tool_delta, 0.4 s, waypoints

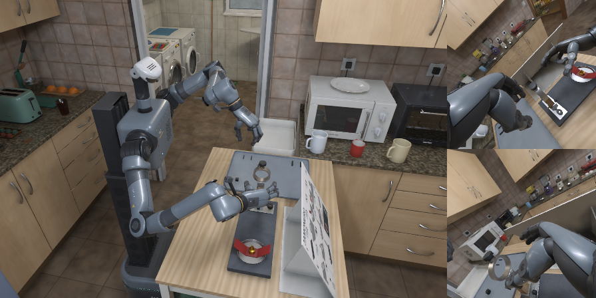R 136 752 858, 18 31 93, 98 0 -19, 86, tips 17 -4 124, 28 98 125, 6 98 125, -13 40 66. L 93 661 1032, 0 100 1, -91 -1 42, 42, tips 17 -18 124, 26 -76 125, 6 -76 124, -13 -40 66. Base. Camera 1005, 0 56 83, 100 0 0

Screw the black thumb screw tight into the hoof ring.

done
